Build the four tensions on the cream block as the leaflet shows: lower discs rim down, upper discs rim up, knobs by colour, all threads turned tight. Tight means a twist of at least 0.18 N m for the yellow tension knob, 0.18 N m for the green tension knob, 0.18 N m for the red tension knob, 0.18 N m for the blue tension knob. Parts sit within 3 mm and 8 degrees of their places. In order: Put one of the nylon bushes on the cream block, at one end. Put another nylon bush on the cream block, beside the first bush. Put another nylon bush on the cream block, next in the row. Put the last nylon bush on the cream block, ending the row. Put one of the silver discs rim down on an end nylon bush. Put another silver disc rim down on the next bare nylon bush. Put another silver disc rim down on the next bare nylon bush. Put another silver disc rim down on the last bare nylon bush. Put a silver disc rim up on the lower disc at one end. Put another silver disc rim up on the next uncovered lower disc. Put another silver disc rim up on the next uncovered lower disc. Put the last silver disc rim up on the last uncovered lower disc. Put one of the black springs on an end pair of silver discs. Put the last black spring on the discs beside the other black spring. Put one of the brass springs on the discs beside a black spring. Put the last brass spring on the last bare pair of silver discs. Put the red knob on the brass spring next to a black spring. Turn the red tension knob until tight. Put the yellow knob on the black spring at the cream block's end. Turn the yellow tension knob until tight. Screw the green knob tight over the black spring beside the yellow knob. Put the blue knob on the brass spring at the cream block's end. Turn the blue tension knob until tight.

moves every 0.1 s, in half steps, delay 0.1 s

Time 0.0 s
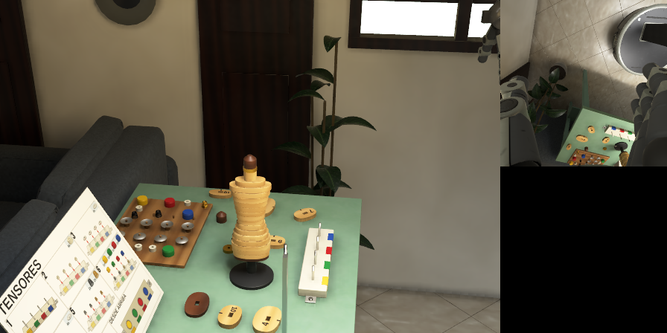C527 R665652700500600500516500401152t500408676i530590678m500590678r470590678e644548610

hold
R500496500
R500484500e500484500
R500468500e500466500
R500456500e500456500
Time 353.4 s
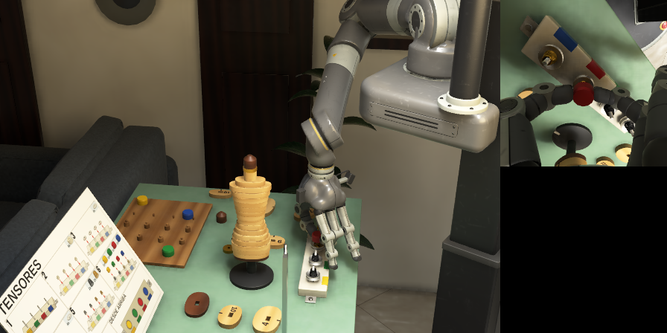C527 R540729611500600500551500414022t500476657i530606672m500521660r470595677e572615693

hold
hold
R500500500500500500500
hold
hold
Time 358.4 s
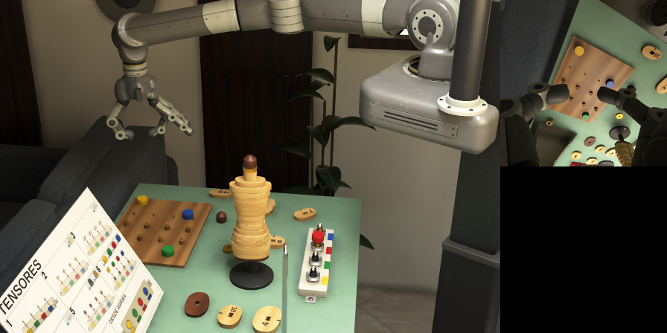C527 R427689674501600498597500525036t500469658i530624657m500528660r470624657e524603664

R492506505
hold
R501500503501500503500
R499500502
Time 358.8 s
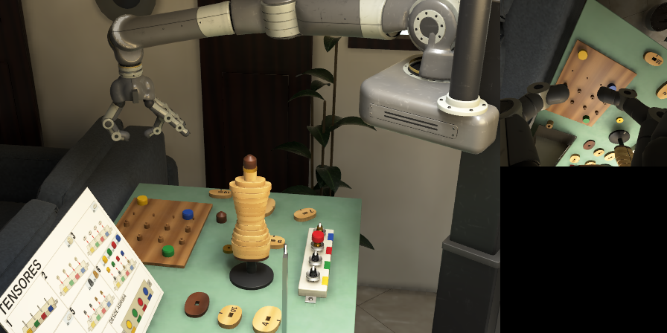C527 R425690675500600500596500527036t500469658i530624657m500528660r470624657e520605659

hold
hold
hold
hold
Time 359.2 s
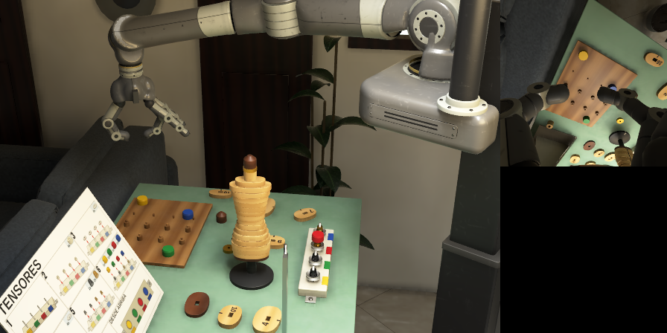C527 R425690675500600500596500527036t500469658i530624657m500528660r470624657e521605660

R500502500
R500502500
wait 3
Re497488497
Re493478495
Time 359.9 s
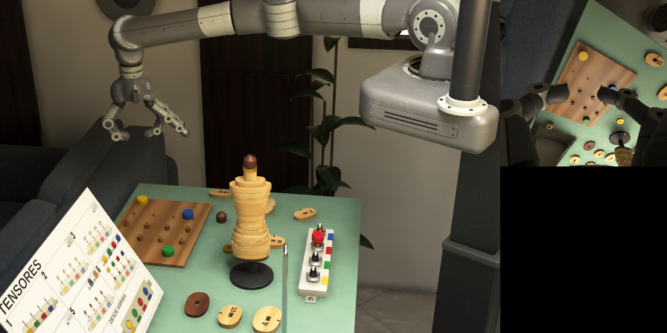C527 R425691675500600500596500527036t500469658i530624657m500528660r470624657e521605660

Re493474495
Re493476495
hold
Re492480493
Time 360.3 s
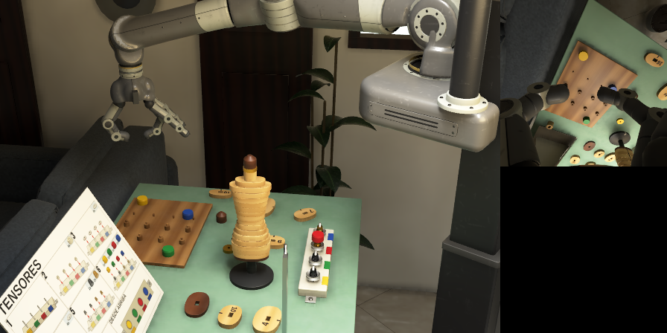C527 R424691675500600500596500527036t500469658i530624657m500528660r470624657e520600658

Re489474490
hold
hold
hold
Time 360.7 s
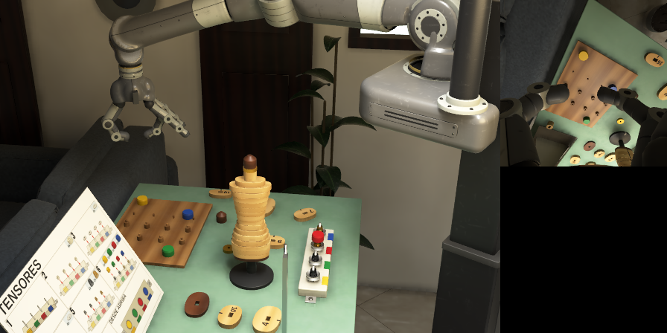C527 R424691675500600500596500527036t500469658i530624657m500528660r470624657e518596657

Re486472480
Re485468477
hold
hold
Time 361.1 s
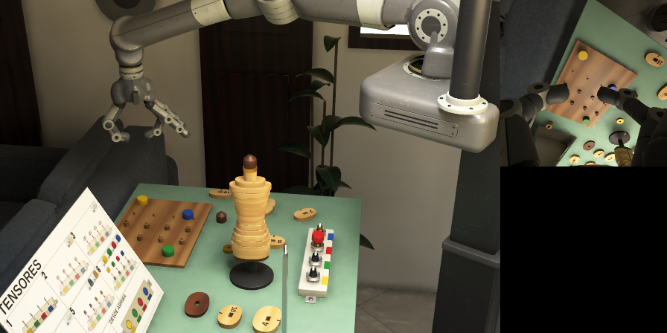C527 R425691675500600500596500527036t500469658i530624657m500528660r470624657e517594656

hold
hold
hold
hold
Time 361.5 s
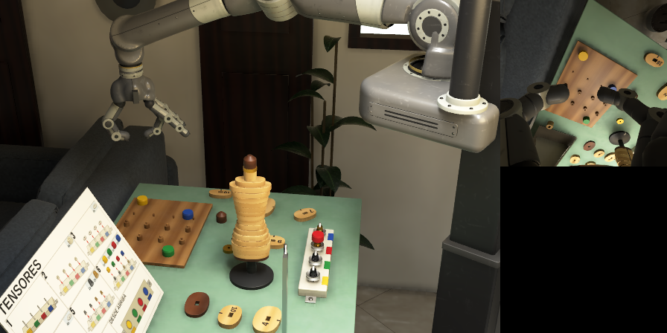C527 R424690675500600500596500527036t500469658i530624657m500528660r470624657e517592654

R500504500
R500514500e498510495
R500528500e498522495
R500538500e500538500
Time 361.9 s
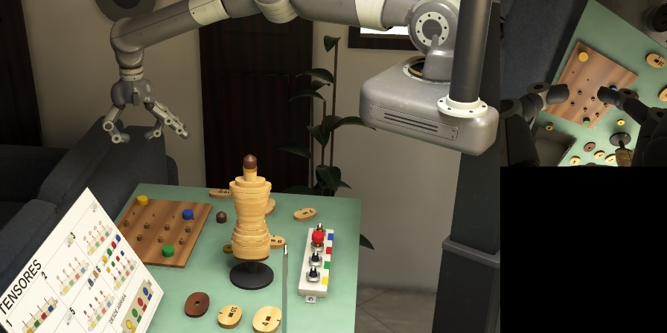C527 R424693675500600500596500527036t500469658i530624657m500528660r470624657e516593654

R502546501e500548500
R504558501e498554499
R500556500e499554497
R500546500e500548500
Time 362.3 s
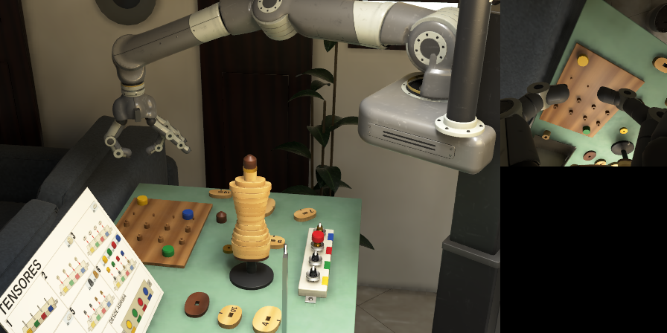C527 R425704675500600500596500527036t500469658i530624657m500528660r470624657e516603654

R500542500e500544500
R500542500e500542500
R500542500e500542500
R500542500e500542500
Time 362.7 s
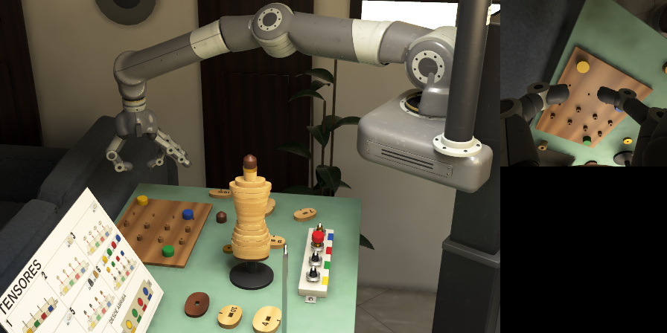C527 R424714675500600500596500527036t500469658i530624657m500528660r470624657e516613653

R500542500e500544500
R500544500e500544500
R502542501e500542500
R500540500e500542500
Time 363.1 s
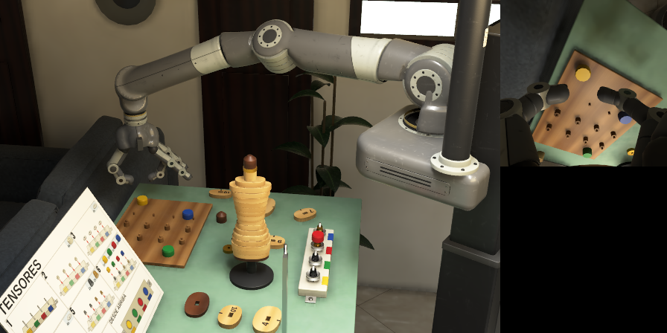C527 R424724675500600500596500527036t500469658i530624657m500528660r470624657e516623653

R500534500e502538501
R500526500e501530503
R500512500
hold
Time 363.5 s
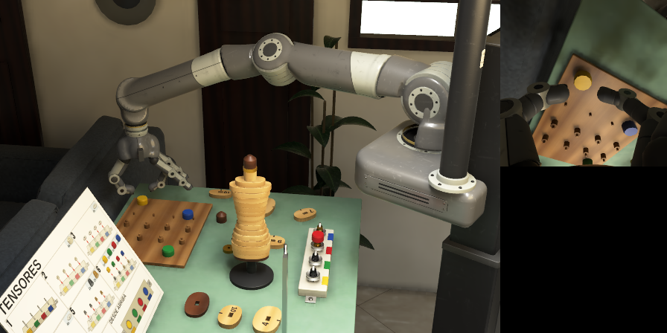C527 R424731675500600500596500527036t500469658i530624657m500528660r470624657e516631654

hold
hold
hold
R502504501
